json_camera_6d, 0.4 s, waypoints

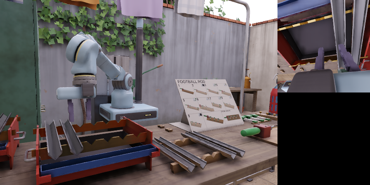R -157 70 551, 6 100 -3, -88 4 -47, 36. Camera 295, 2 -99 -10
{"arm": {"position": [-0.157, 0.070, 0.551], "rotation": [0.471, -0.052, -0.881, -0.880, 0.041, -0.473], "gripper": 0.036}}

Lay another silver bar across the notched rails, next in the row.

{"arm": {"position": [-0.015, 0.062, 0.593], "rotation": [0.472, 0.027, -0.881, -0.881, 0.038, -0.471], "gripper": 0.036}}
